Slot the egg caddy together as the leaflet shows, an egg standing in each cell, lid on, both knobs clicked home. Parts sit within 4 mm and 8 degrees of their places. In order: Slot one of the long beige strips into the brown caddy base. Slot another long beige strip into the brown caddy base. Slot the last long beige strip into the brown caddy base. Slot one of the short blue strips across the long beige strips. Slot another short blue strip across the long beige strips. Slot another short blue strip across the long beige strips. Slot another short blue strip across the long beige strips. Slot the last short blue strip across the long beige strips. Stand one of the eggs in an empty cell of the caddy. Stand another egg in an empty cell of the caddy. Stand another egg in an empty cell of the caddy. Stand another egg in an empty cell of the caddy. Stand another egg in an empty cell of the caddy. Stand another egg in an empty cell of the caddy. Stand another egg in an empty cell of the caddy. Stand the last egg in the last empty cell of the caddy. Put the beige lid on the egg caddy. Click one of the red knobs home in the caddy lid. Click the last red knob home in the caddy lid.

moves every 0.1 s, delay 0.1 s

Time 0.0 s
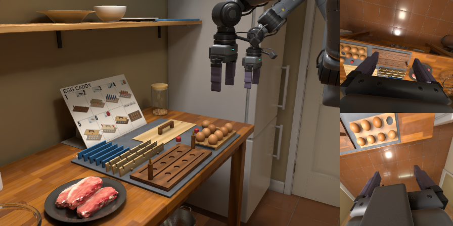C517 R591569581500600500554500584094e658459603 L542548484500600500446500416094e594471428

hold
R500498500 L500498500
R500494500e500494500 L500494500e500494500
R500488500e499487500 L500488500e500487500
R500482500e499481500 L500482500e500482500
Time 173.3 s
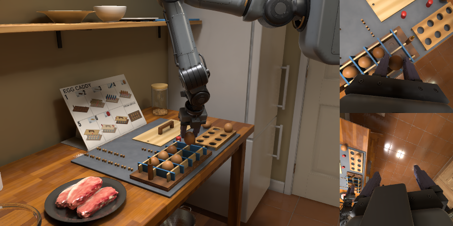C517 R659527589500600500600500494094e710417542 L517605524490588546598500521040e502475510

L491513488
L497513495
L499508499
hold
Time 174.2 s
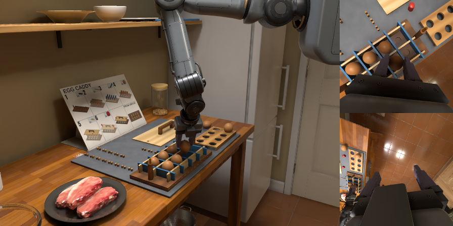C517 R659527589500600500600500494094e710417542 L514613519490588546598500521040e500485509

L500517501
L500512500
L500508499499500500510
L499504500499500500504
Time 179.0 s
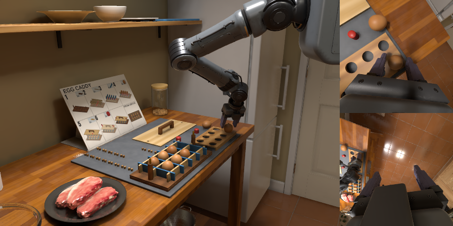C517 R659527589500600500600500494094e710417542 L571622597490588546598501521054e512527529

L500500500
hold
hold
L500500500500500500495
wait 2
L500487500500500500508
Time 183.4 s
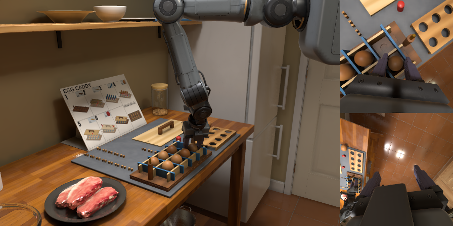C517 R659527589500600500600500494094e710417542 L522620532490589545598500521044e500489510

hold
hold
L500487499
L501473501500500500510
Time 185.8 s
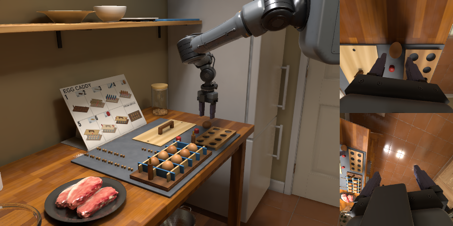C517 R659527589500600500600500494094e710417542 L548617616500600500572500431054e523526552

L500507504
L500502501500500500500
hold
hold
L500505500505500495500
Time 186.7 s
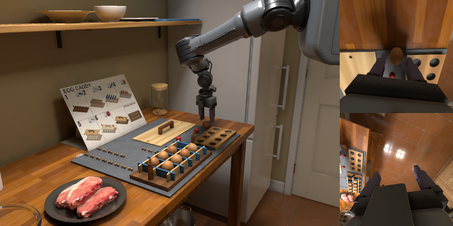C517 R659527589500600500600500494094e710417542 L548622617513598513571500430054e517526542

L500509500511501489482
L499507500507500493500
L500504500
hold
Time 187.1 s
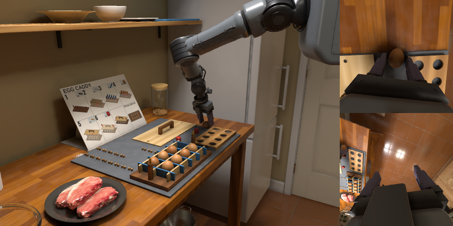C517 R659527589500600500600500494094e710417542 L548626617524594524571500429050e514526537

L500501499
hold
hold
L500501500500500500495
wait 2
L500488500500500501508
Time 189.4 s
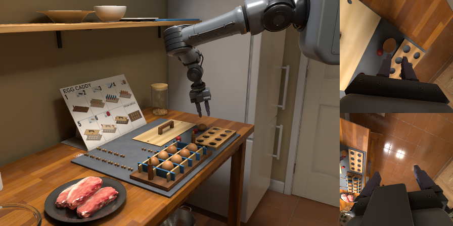C517 R659527589500600500600500494094e710417542 L543610601523597507596478482026e508516531

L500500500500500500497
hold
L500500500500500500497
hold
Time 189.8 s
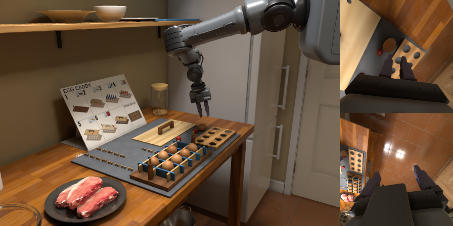C517 R659527589500600500600500494094e710417542 L543610601524597507596478482020e508516531

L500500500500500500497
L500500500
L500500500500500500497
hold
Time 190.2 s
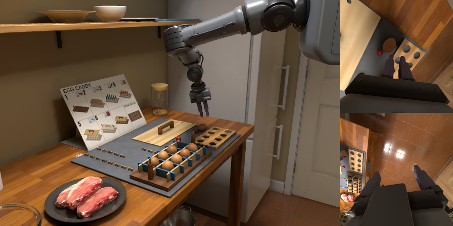C517 R659527589500600500600500494094e710417542 L543610601524597506596478482014e508516531

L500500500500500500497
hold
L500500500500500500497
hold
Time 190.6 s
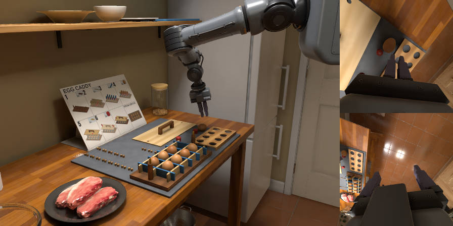C517 R659527589500600500600500494094e710417542 L543610601524597506596478482007e508516531

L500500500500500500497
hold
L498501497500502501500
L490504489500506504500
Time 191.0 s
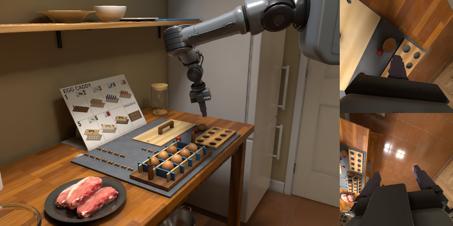C517 R659527589500600500600500494094e710417542 L543610601523597506596478482000e508516531

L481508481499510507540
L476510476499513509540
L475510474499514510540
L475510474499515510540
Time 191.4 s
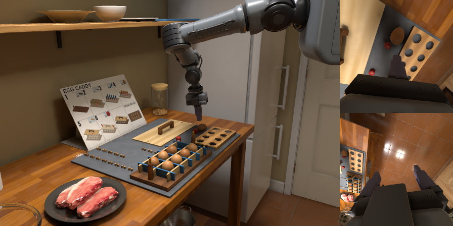C517 R659527589500600500600500494094e710417542 L534613593513599502593488466000e506513528

L477511477499514509540
L481512480500510507540
L487511486500506505529
L493506493500503503500
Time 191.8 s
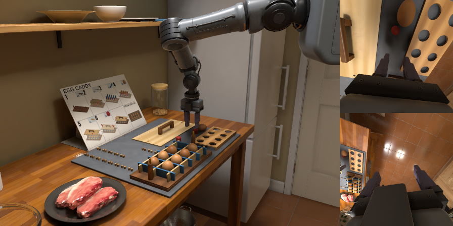C517 R659527589500600500600500494094e710417542 L525618583501600500587499450047e504509524

hold
hold
hold
B505497500
B517490500
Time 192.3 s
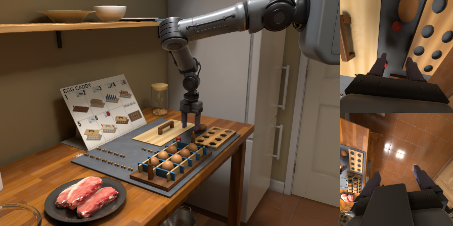C517 R659527589500600500600500494094e711417542 L524619582500600500586501449054e505509524

B531483500
L502500502 B540477499
B544475499
B541476500
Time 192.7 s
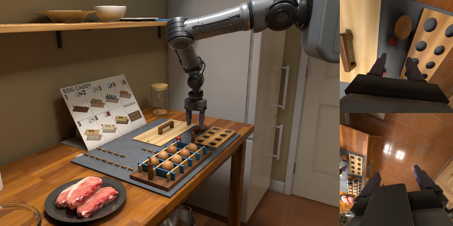C517 R666527600500600500600500494094e718417553 L532619594500600501586501449054e511509535

B533481500
B520488500
hold
hold
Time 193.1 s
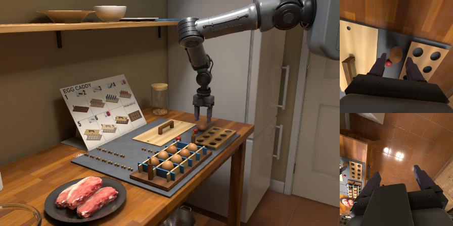C517 R676527615500600500600500494094e727417567 L542619608500600501586501449054e521509549

hold
hold
hold
L500504500505500497500
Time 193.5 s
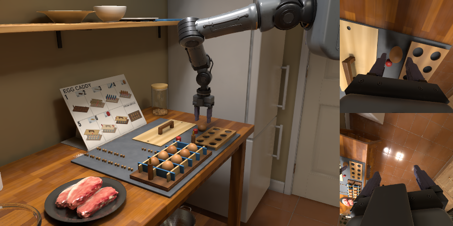C517 R676527614500600500600500494094e727417567 L541619607500600500586501449054e521509549

L499509499511501493500
L498510498513501492500
L499509500514501491500
L499509500514501491500
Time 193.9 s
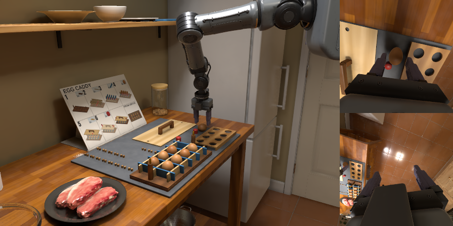C517 R676527614500600500600500494094e727417567 L541623607509598515585500448054e518502543

L499508499513501492482
L499506500508501495500
L500504501
L500502502501500500500
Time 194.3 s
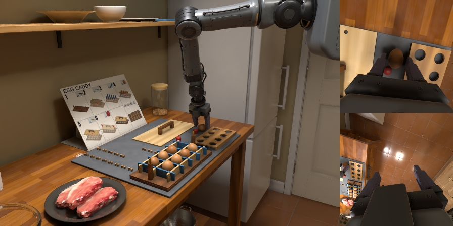C517 R676527614500600500600500494094e727417567 L541626607518594529585500447054e518501542

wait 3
L500500500500500500495
hold
hold
L500487500500500500508
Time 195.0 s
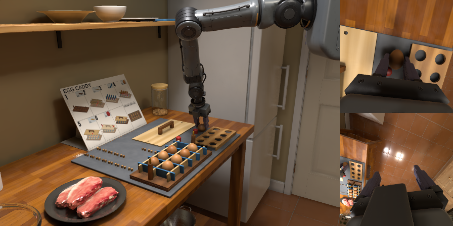C517 R676527614500600500600500494094e727417567 L541626607518594529585500447039e518501542

L500473499500501501500
L498465494498503503500
L499467488497506505500
L499478484495510508500
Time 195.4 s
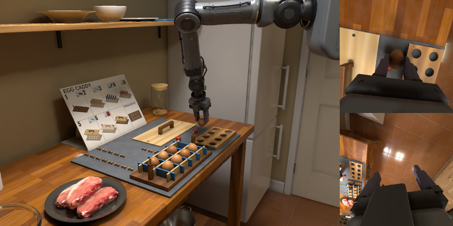C517 R676527614500600500600500494094e727417567 L540617606517595528584502445040e517492540

L498491482494513511500
L498499481494513511500
L497502480494513511500
L497503481494513512500
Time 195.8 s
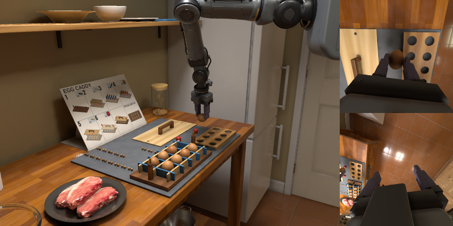C517 R676527614500600500600500494094e727417567 L540611598506598519572508431040e517486539

L497504481493513512500
L497504481493513512500
L497503482494513512500
L498503482494513511500
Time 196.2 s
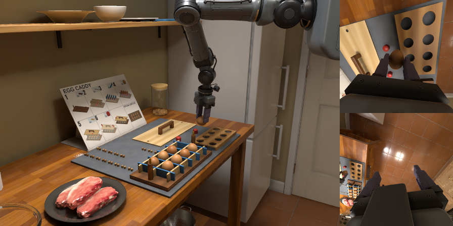C517 R676527614500600500600500494094e727417567 L538612589489599508552513416040e517489540

L497504482494512511500
L496503482494512512500
L497503481494513512500
L497503482494513512500
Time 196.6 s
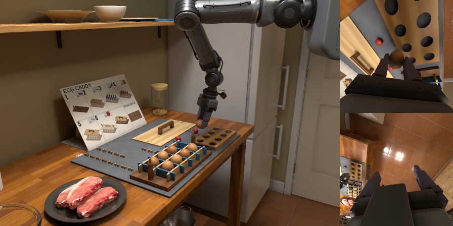C517 R676527614500600500600500494094e727417567 L537614582475597504535512407040e517493541

L497503482494513512500
L497502483493513512500
L497503483493513512500
L497504483494513512500
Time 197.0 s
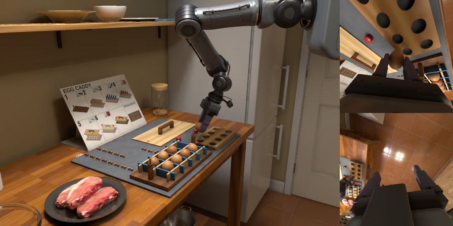C517 R676527614500600500600500494094e727417567 L536615573457590501511507401040e518503542

L497505483495512511500
L498508487496508507500
L499509492498503504500
L499506496
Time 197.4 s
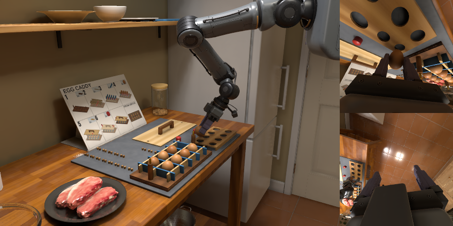C517 R676527614500600500600500494094e727417567 L535617567446584503496501400040e520509542

hold
hold
hold
L499506500501500499500
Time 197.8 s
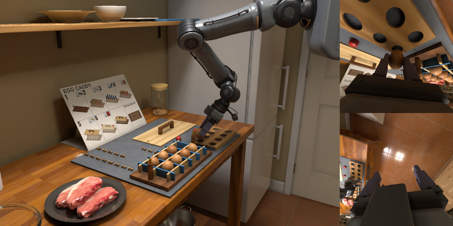C517 R676527614500600500600500494094e727417567 L534619566445583502496500400040e520511542

L499512500501501498500
L499511500501501498500
L500507500501500499514
L500503500
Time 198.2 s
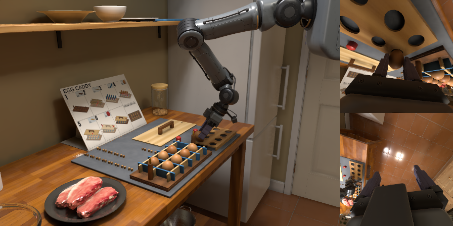C517 R676527614500600500600500494094e727417567 L534623566446584504495501400040e520510541

L501501500
hold
hold
hold
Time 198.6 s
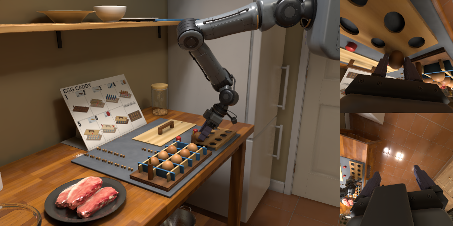C517 R676527614500600500600500494094e727417567 L534624566446584504496502400050e520510541

hold
hold
L498500499499500493500
L497500499498500486500
L495499501498500483500
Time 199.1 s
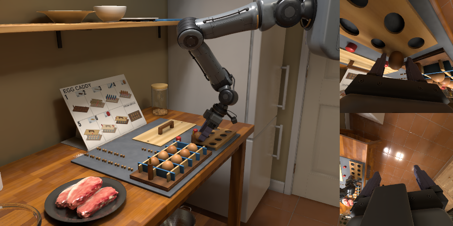C517 R676527614500600500600500494094e727417567 L534624566452588503496501400054e518503540

L497499502499500482500
L496499501499501482500
L496499500499501483500
L497499501499500483500
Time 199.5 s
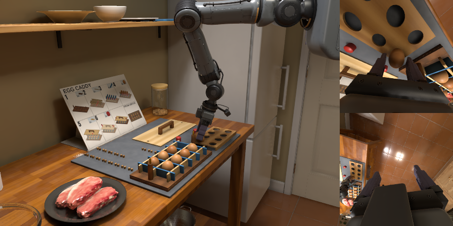C517 R676527614500600500600500494094e727417567 L532624566473596501495500400054e517492540

L496499501499500482500
L496499500499500482500
L497499500499500484500
L498500501499500490500
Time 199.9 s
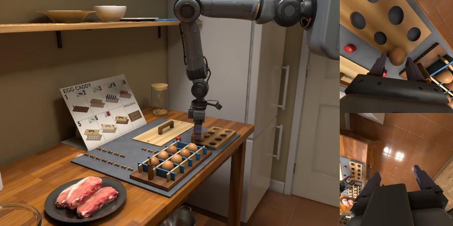C517 R676527614500600500600500494094e727417567 L530623567502600499495500400054e517484539

L499500500
hold
hold
L501500499502499502500
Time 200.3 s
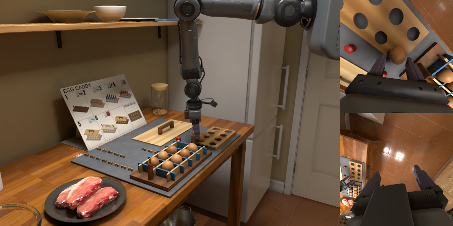C517 R676527614500600500600500494094e727417567 L530623567508600499495499400054e517484539

L501499499503499504482
L501500499502499503500
hold
hold
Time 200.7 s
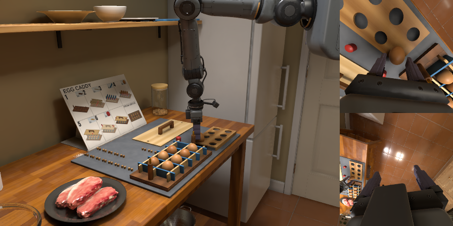C517 R676527614500600500600500494094e727417567 L530623566504600502496502400054e517483539

hold
hold
L500500500500500501500
hold
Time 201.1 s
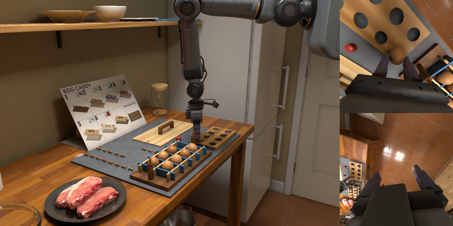C517 R676527614500600500600500494094e727417567 L530623566504600502496502400040e517483539

L500500500500500500495
hold
hold
L500486500500500500508
L499472500500499500500
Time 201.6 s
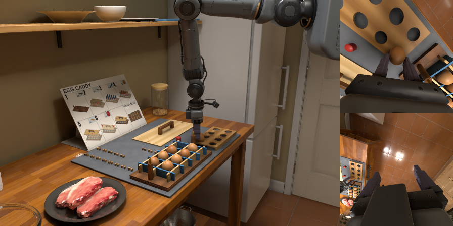C517 R676527614500600500600500494094e727417567 L530623566504600502496502400039e517483539

L496462498499496501500
L495460493497491502500e508461493
L494467491496487502500
L493478490496484503500
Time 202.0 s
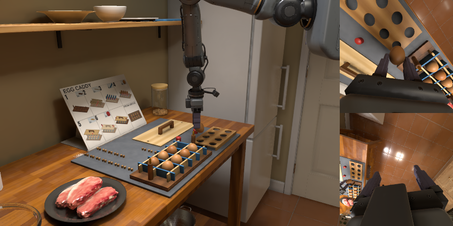C517 R676527614500600500600500494094e727417567 L529608565502600500503500400040e520468538

L493486490495483504500
L492489490495482504500
L493492490495482503500
L493493490495483503500
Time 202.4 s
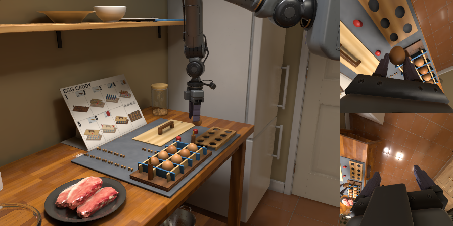C517 R676527614500600500600500494094e727417567 L526600560497600492532494406040e522461536

L493495490495483504500
L492496490495482504500
L493497489495482504500
L493498489495483504500
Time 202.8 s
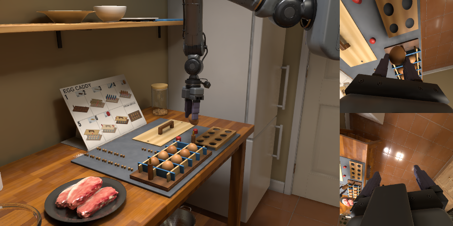C517 R676527614500600500600500494094e727417567 L522598555495599484557489418040e522461536

L493498490495483504500
L493499490495483504500
L494499490496483504500
L494500490496482504500
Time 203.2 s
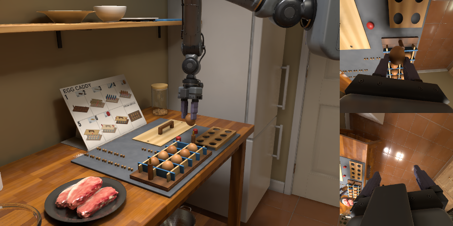C517 R676527614500600500600500494094e727417567 L519597551495597475577488437040e522462536

L493500490495482504500
L494500490495483503500
L494501490495483503500
L494502489495482504500
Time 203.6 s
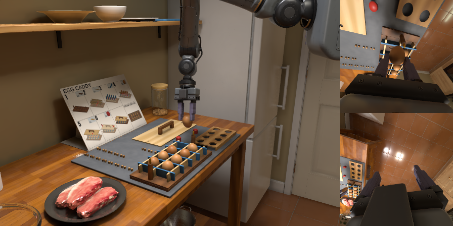C517 R676527614500600500600500494094e727417567 L517597546497594467591489461040e521465537

L494502490495482504500
L494503490495483504500
L494504490495483504500
L494506490495483504500
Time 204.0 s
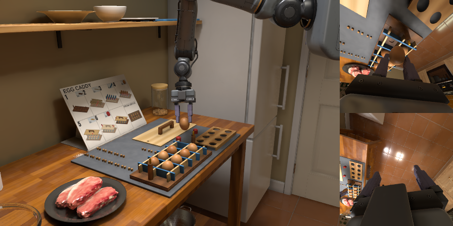C517 R676527614500600500600500494094e727417567 L514599542502592460599493488040e520468537

L494508490495483504500
L495511490496483504500
L495516491497486503500
L495519493497490502500
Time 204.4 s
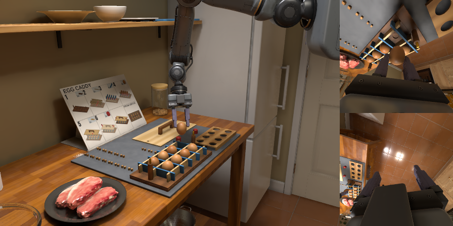C517 R676527614500600500600500494094e727417567 L512603537508589455599498514040e518475538

L497518496498495501500
L499515498
hold
L500502500
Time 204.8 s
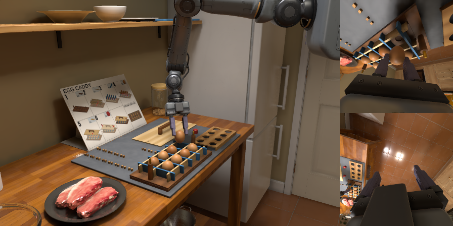C517 R676527614500600500600500494094e727417567 L511610536510588454598500521040e518481539

hold
hold
L500510500
L500519501
